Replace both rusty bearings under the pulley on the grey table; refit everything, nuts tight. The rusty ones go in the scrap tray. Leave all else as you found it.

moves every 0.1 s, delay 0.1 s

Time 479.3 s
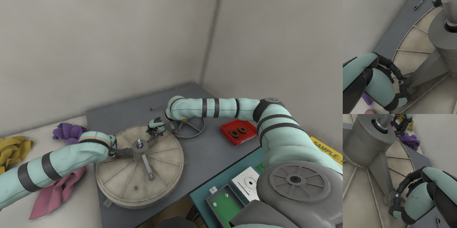C543 R488623347501600500405501530003t514528589i517549592m506537557e581568328 L448624325500600499518500402004t515474590i516452591m505463559e396579252 E470538

R501498498501556501500i500491495m500500498 L500498499500556499500
R501498498501557501500t501504498i500494497 L500498499501556499500t501495498i501506497m500500499
R501498498501558500500t500501500i500499500m500500501 L500498500501557499500t500499500i500501500m500500501
R500498498502549500500t499499500i500501500 L500498500502549499500t500501500i500499500
R499498498502526500500t499498500i500502500 L500498500502527498500t500502500
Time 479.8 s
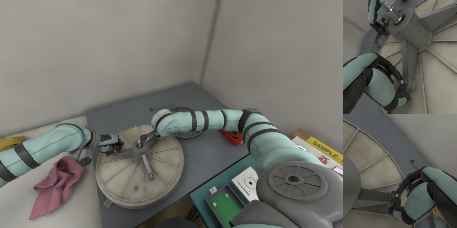C543 R489623347500600499481501598003t515528589i517549592m506537555e568579329 L448624325499600499422499437003t514473590i515452592m505463556e391573251 E470538

Rt500498500i500503500 Lt499503500i500498499m500500501
Rt500497501i500503500 L501498499500501500500t499503500i500498500
Rt500496500i500504500 Lt499503500i499496500
Rt500498500i499504499m500500502 Lt500501500i499495500m500500501
Rm500500504 L500495499m500500503
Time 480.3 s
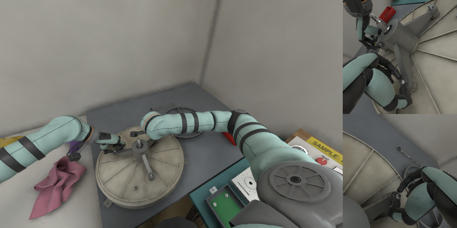C543 R489623347500600500504500600009t514524590i517553592m506537556e563581330 L449623325500600500410501457009t513477590i515448592m505463558e394574253 E470538

Ri498501500m500500505 L500486499t501500500i500497500m500500503
R500498499500497500500t501500501 L500476497500498500500m500500503
R500498499500491500500i499500500 L499470493500493500500i500499500
R500499499500483500500m500500501 L499472488500485500500
R500499499500476500500 L499480482500476500500m500500501
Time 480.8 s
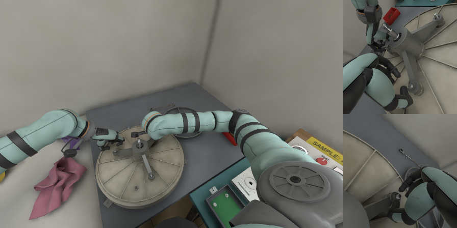C543 R489623347500600500497500600011t514523590i515556592m506537561e564581329 L449615324500600500412501452012t514478590i515443591m505464561e391569252 E470538

R499498499500470500500 L499489476500468500500e482485480
R500498499500464500500 L500494472499463500500e485489481
R500498499500461500500 L506498470499462500500
R500498499500460501500 L515503470499466500500
R500499500500462501500 L524508471500471499500
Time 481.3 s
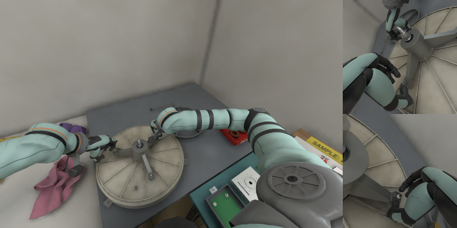C543 R488623347501600500441500581011t515523591i515556591m506537562e577576328 L449609312499600500455500411012t514478590i514443591m505464562e383561243 E470538

R500499501499467500500 L535513473500478499500
R500499501499472500500 L539515475500485500500
R500498500500478501500 L537514477500488500500
R499498499500485501500 L531512481500491500500
R499498498500493500500 L524509485500493500500
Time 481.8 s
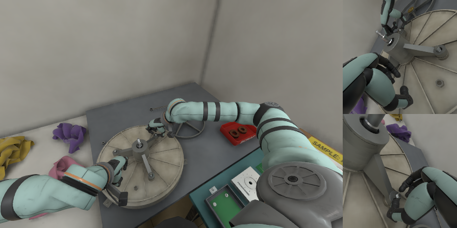C543 R488623348500600500406499534011t515523591i515556591m506537562e582570327 L466616297500600501492501400012t514478590i514443591m505464562e392569253 E470538

L516506489500495499500
L506502494
hold
hold
L500499499
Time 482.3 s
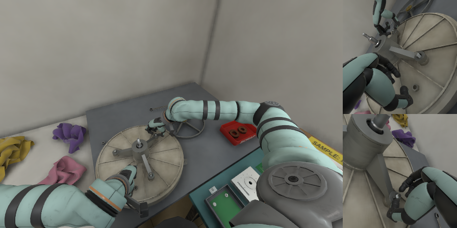C543 R488623348499600500404499528011t515523591i515556591m506537562e582570327 L474620293500600501499501400012t514478590i514443591m505464562e399573259 E470538

L501502499500502500500
L502511498500506500500
L502518498500508500500
L500517498500506500500
L499514499
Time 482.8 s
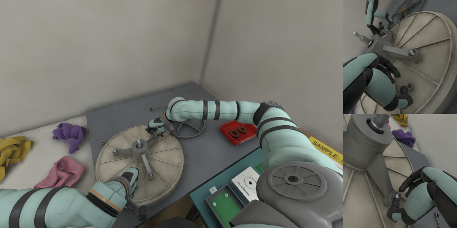C543 R488623347499600500404499528011t515523591i515556591m506537562e582570327 L475625293500600500492500400012t514478590i514443591m505464562e399576257 E470538

L500510499
L500505499t500496500i500504500
L500501499i500505500
hold
Lt500498500i500505500
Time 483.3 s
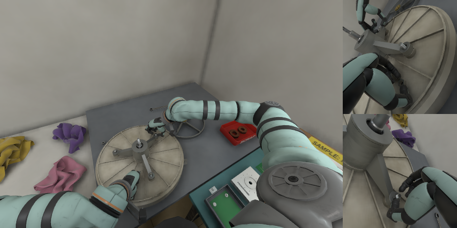C543 R488623348499600500404499528011t515523591i515556591m506537562e582570327 L475630293500600500490500401008t514475590i515446591m505464562e399580255 E470538

Li500504500
Lt500498500i500504500
Lt500501500i500501500
Lt501498499i501503499m500500499
Lt501495497i501505497m500500497
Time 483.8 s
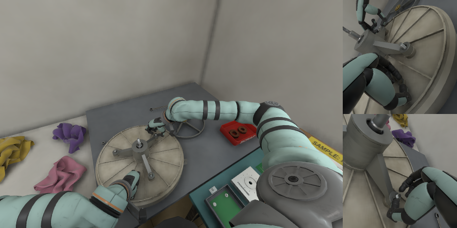C543 R488623348499600500404499528011t515523591i515556591m506537562e582570327 L475630293500600500490500401004t514474590i515450591m505464562e399580255 E470538

Lt501493497i501506497
L500497498t501492497i501508497m500500497
L500493498m500500497
L499487499t501492497
L499481499i502508496m500500497
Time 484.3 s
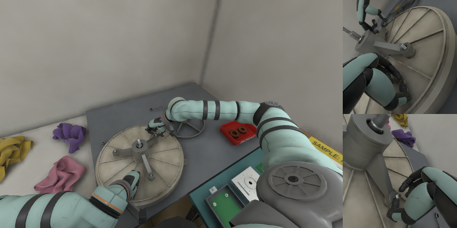C543 R488623347500600500404499528011t515523591i515556591m506537562e582570327 L475629293500600500490500401003t515473590i515451592m506463558e399579255 E470538

L500477499t501491496
L500477499
L500481498m500500498
L500489498
hold
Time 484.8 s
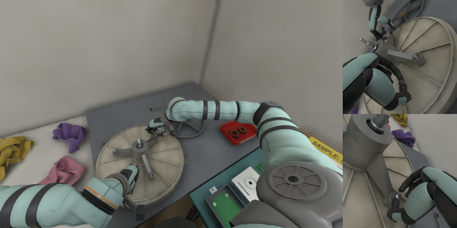C543 R488623348499600500404499528011t515523591i515556591m506537562e582570327 L474618293500600501490501401003t515473590i517452592m506463555e398572258 E470538

L500499499i500508495m500499499
hold
L504498501500499500500
L512497508500495500500
L520497514500492500500
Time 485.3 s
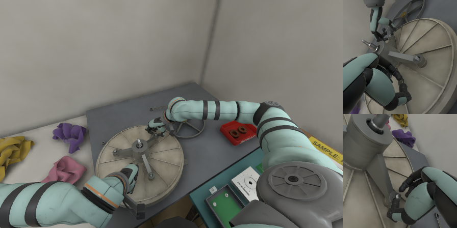C543 R488623348500600500404499528011t515523591i515556591m506537562e582570327 L475618293500600500490500400003t515473590i515451592m506462553e399572259 E470538

L525497517500490500500
L524498515500490500500
L515503509501494500500
L506506503501497500500
R499498498 L501503499
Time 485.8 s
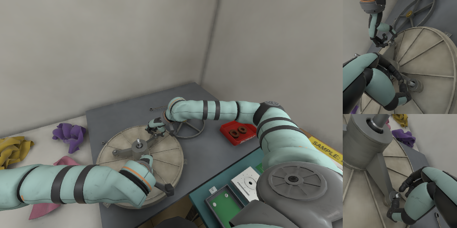C543 R487623347499600500404499528011t515523591i515556591m506537562e581570327 L486618301500600500506500400003t515473590i515451592m506462553e413572268 E470538

hold
hold
hold
hold
L500500499
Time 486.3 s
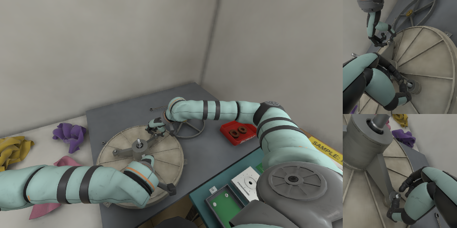C543 R488623347499600500404499528011t515523591i515556591m506537562e582570327 L487619302500600500507500400003t515473590i515451592m506462553e414573269 E470538

L500502499
L499502499
L499502499
L500502499
L500502498
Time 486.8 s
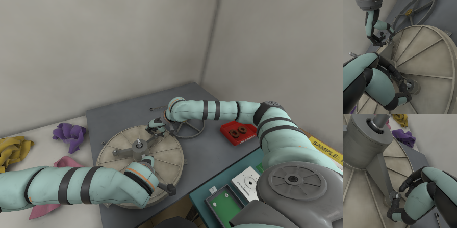C543 R488623347500600500404499528011t515523591i515556591m506537562e582570327 L487620302500600500507500400003t515473590i515451592m506462553e414574268 E470538

L500501498
L500501498
L500501498
L500501499t500494497i501506496
Lt500498499i500502499
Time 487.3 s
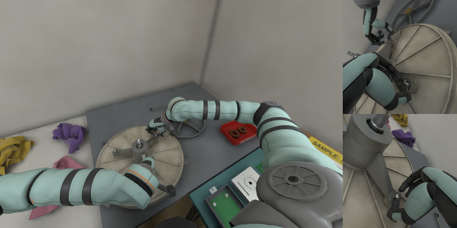C543 R488623347499600500404499528011t515523591i515556591m506537562e582570327 L487622302500600500507500400003t515473590i515451592m506462553e414575268 E470538

Lt500501500i500499500
L499499498t500502500
Lt500502500i500498500
Lt500503500i500497500
Lt500504500i499494500m500500501
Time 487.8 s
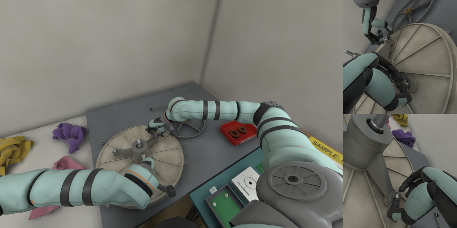C543 R488623347499600500404499528011t515523591i515556591m506537562e582570327 L487623302500600500507500400006t514475590i515450592m506462553e414575268 E470538

Lt500502500m500501505
Lm500501506
Lm500501506
Lm500500504
Lm500500503
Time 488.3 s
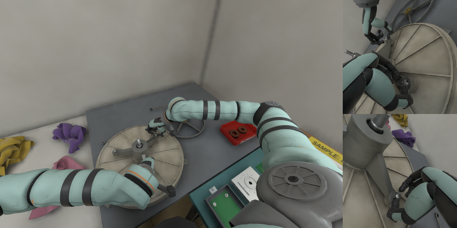C543 R488623347499600500404499528011t515523591i515556591m506537562e582570327 L487623302500600500507500400011t514478590i514444592m506464559e414575268 E470538

hold
hold
L500498498
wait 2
L500499499
L500500499500501500500t500497500i500503499
Lt500495500i501506499
Li501505500
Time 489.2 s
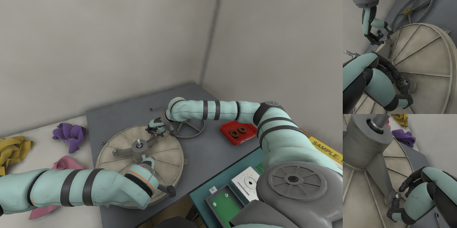C543 R488623347499600500404499528011t515523591i515556591m506537562e582570327 L487623302500600500506500400010t514477590i514444592m506464562e414575268 E470538

Li500505500
Lt500500501i500505500
Lt500504500i501505500
Lt500499499i500502499
Lt501495497i501505496m500500498
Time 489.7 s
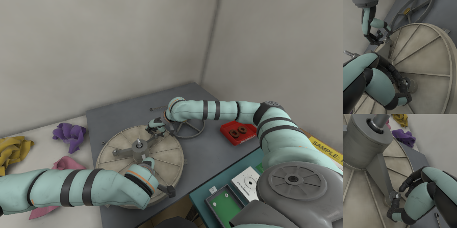C543 R488623347499600500404499528011t515523591i515556591m506537562e582570327 L487623302500600500506500400005t514475591i515451592m506464562e414575268 E470538

L500498498500504500500t501491496i502507495m500500497
L500498498500524500500
L501499499500547500500t501492497i502509496m500500497e468490485
L501499499500557499500i501510495
L500499499500558499500m500500497
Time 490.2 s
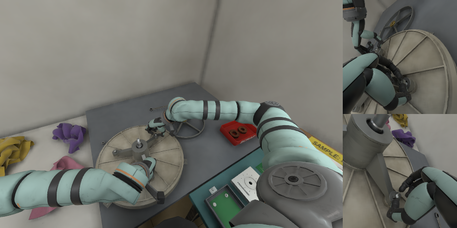C543 R488623347499600500404499528011t515523591i515556591m506537562e582570327 L487623302499600499470499405003t514473590i517451591m506464559e407573264 E470538

L501498498500555499500e489468501
L501498499500551499500m500500497
L500498500500549499500t502492496
L500498500501551499500m500500498
L501498499500554499500t501495498i500505497
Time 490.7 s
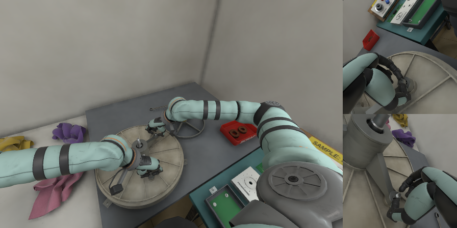C543 R488623347499600500404499528011t515523591i515556591m506537562e582570327 L488623302499600500403499477002t515473590i517452591m506464555e403561265 E470538

L501498498499556499500t499500500i500501500m500500501
L501498498500547499500t499501500i500499500
L501498498500524500500t499502500i500499499
L500498499500495501500t499502500i500498499
L498499499500466501500t499503500i500498499
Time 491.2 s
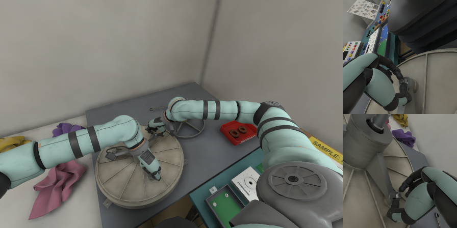C543 R488623347499600500404499528011t515523591i515556591m506537562e582570327 L488623301501600500417501556005t515474590i517451592m506464555e416567271 E470538

L497499498500449500500t499505501i499494500m500500503
L497499499501446500500t500503500m500500505
L498499499501447500500t501500500i498496500m500500505
L500498498500451500500m500500504e490487495
L501498497499454499500e493524490
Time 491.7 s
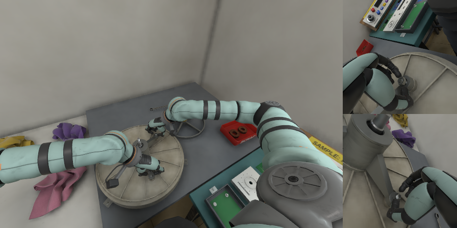C543 R488623347500600500404500528011t515523591i515556591m506537562e582570327 L488623302499600500404499474012t514479590i516445591m506464560e403559265 E470538

L500499498500450499500t500499500e500543490
L498498500501444500500t500499500i500501500m500500501
L498498500502441501500t500495500i500504500
L499498499501441501500
L500498499501459501500i500504501
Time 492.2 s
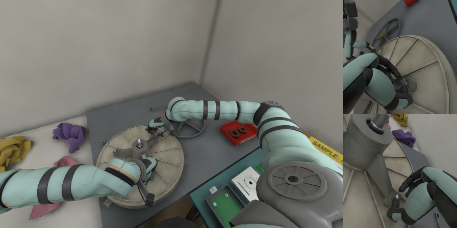C543 R488623348500600500404500528011t515523591i515556591m506537562e582570327 L487623302500600499470499405009t515476591i515445591m506464562e407573265 E470538

L500498499502484501500t500498500i501504501
L499499499501496501500t500503500i501505500
L498499499500500501500i501506500
L499499499499518501500t500500499i500501499
L501499499499542500500t500495498i500504497m500500499
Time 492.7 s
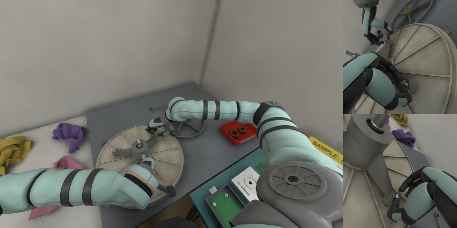C543 R488623347500600500404500528011t515523591i515556591m506537562e582570327 L487623302500600500506500400005t515475591i516451592m506464562e414575268 E470538

L500499498500555500500t501492497i501507495m500500497
L500499498500559499500t501491496i502508495
L501499498500557499500i502509495m500500497e485470498
L500498499501552499500t501492497m500500497
L500497500500549499500i501509496
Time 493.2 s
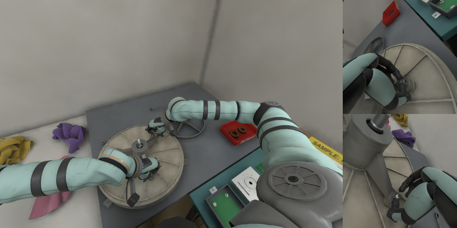C543 R488623347500600500404499528011t515523591i515556591m506537562e582570327 L488623302498600499422498438002t514472589i516452591m506464559e402566263 E470538

L500497500500550499500m500500497
L501497499500553498500t501495498i501506497m500500499
L501498499499556498500t500498499i500502499m500500501
L501498499499553498500t500500499i500499499
L501497499500532499500t500501499i500499499
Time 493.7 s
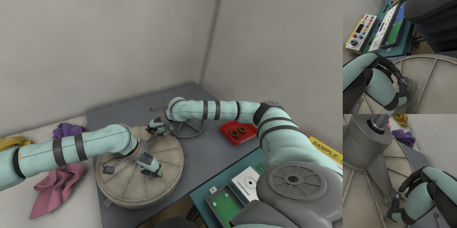C543 R488623348500600500404499528011t515523591i515556591m506537562e582570327 L488623302499600500405499531003t515473590i516451592m506464556e410566268 E470538

L501497499500504500500t499502500i500499500
L499498498500474500500t499503500i500498500
L498499498500453500500t499504500i500496500
L498499499501447500500
L498499500501446500500t500501500i499496500m500500502
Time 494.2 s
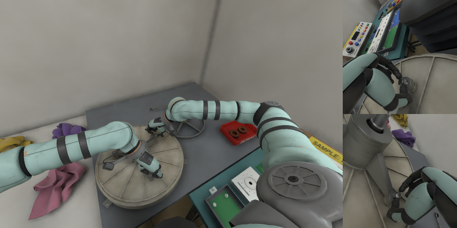C543 R488623347499600500404499528011t515523591i515556591m506537562e582570327 L488623302500600500402500521008t515476590i516448591m506464558e408566267 E470538

L499498499500449500500m500500503
L501498497500453499500t500499501m500500504e492512492
L500499498500452499500e497543488
L498498500501446500500i499500500
L497498499501441501500t500495500i500504500
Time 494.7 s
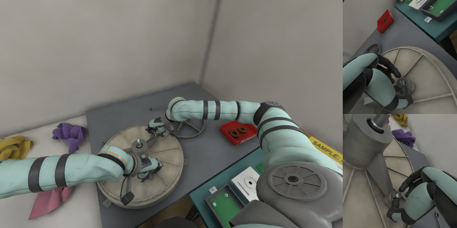C543 R488623347499600500404499528011t515523591i515556591m506537562e582570327 L488623301500600499427499432011t514477590i515444591m506464561e401567262 E470538

L499498499501440500500
L500498499502453501500i500504500
L500498500501477502500i500504500
L499499499500494501500t500503500i500504501
Li500505501
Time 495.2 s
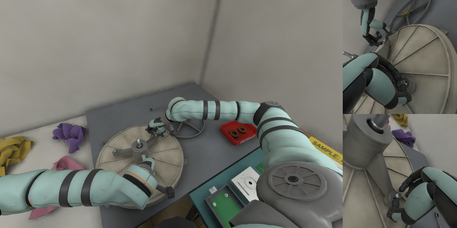C543 R488623348499600500404499528011t515523591i515556591m506537562e581570327 L487623302500600500505500400004t514473591i515449591m506464562e414575268 E470538

L499499499500510500500t500500499i500501499
L500499499500534500500t501495498i501504497m500500499
L500499499500552501500t501492497i501507495m500500497
L500499498500558500500t501491496i502508495
L501499498500558499500i502509496m500500497
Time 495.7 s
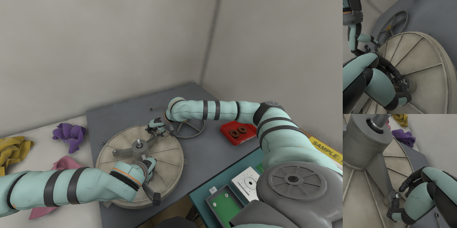C543 R488623347499600500404499528011t515523591i515556591m506537562e582570327 L487623302499600499462499407003t515473590i515451591m506464561e406573263 E470538

L501498499500555499500t501492497m500500497
L500497500500552499500e502483506
L500497500500552499500m500500497
L501498499500555499500t501494498i500506497m500500498
L501498499500557498500t500498499i500502499m500500501
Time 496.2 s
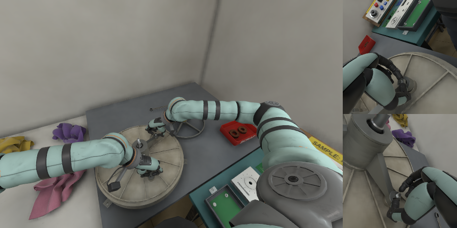C543 R488623347499600500404499528011t515523591i515556591m506537562e582570327 L487623302498600500401498487002t515472590i517452591m506464556e403564265 E470538

L501498498499554498500t499500500i500499500
L501498498499534499500t499501500
L501498499500512500500t499502499i500499499
Lt499503500i500498499
Lt499504500i500496499
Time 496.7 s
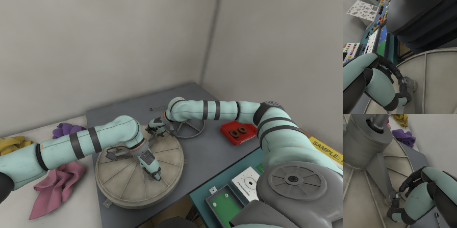C543 R488623347499600500404499528011t515523591i515556591m506537562e582570327 L488623302501600500418501557005t514474590i516450592m506464557e416568270 E470538

Lt499504500i500496500
L500498499500496500500t500502500
L499499499500475501500i500499501
L498499499500453501500t501499500i500499501m500500501
L497499499500445500500t501498500i499499500m500500503
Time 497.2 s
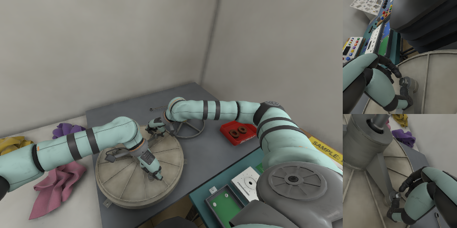C543 R488623347499600500404499528011t515523591i515556591m506537562e582570327 L488623302500600500409500542011t514479590i516446591m506464557e412568269 E470538

L498499499501444500500m500500504
L499498498501448499500t500499500i499499500
L500498497500453499500i499499500m500500502e491511491
L500499498500451499500
L499499499501446500500
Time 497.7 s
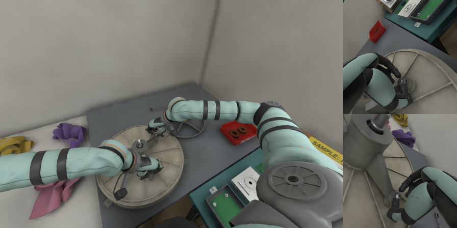C543 R488623348499600500404499528011t515523591i515556591m506537562e582570327 L487623302499600499416499447010t514477590i515444591m506464561e401563263 E470538

L498498499501442500500t500495500i500505500
L499498499501441500500
L500498499501452501500i500505500
L500498499501476501500i500505500m499500501
L499498499501494501500t500503500i501505500
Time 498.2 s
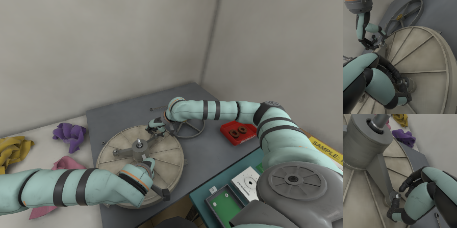C543 R488623348500600500404499528011t515523591i515556591m506537562e582570327 L487623302501600500501500400004t514473590i515449592m506464562e413574268 E470538

Lt500502499i500501499
L499499499500511501500t501497498i501503497m500499499
L500500499499534501500t501493497i501506496m500500497
L500499499500552500500t501492497i501508496
L500498499500558499500t501492497m500500497
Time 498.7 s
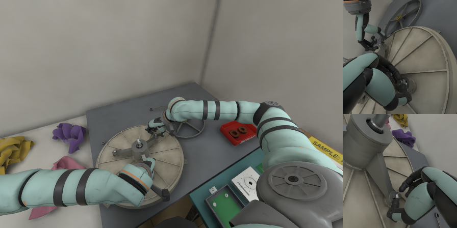C543 R488623347499600500404499528011t515523591i515556591m506537562e582570327 L487623302499600499483499401003t515473590i515451591m505463561e409574266 E470538

L501499498500557499500i502509496m500500497
L501499499500553499500e495466505
L500498500500550499500m500500497e503476508
L500498500501551499500e510504506
L501498499500554499500t500494498i500507497
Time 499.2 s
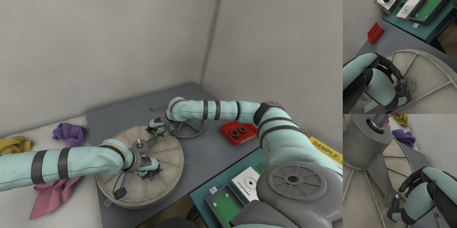C543 R488623347499600500404499528011t515523591i515556591m506537562e582570327 L488623302499600500406499465002t515472590i517452591m505464557e402561264 E470538

L501498498499557499500t500498499i500502499m500500501
L501498499499556499500t499500500i500499500
L501497499500536499500t500501500
L501498499500510500500t499502500i500499500
L500499498500480501500t499503500i500498499
